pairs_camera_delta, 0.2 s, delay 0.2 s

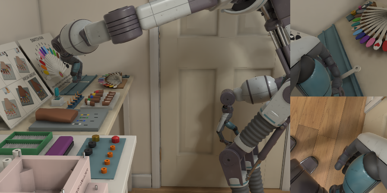R 499 250 1807, 60 80 -2, -71 54 46, 37, tips 21 29 153, 30 87 155, 6 87 154. L -345 -71 1639, 1 95 31, -2 31 -95, 0, tips 24 -46 133, 27 -69 136, 9 -55 86. Base. Camera 1204, -2 -96 -28

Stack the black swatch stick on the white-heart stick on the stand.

R: position x=+0 y=+0 z=+0 grip=-1 thumb thumb_x=+0 thumb_y=+0 thumb_z=+0 index index_x=+0 index_y=+0 index_z=-1 middle middle_x=+0 middle_y=+0 middle_z=+0 | L: position x=+39 y=-61 z=+11 rotation rx=+0.3 ry=+12.8 rz=+4.3 thumb thumb_x=+0 thumb_y=-2 thumb_z=-1 index index_x=+0 index_y=+2 index_z=-1 middle middle_x=+0 middle_y=+0 middle_z=+0 | base forward=+0 left=+0 turn_left=+0.0
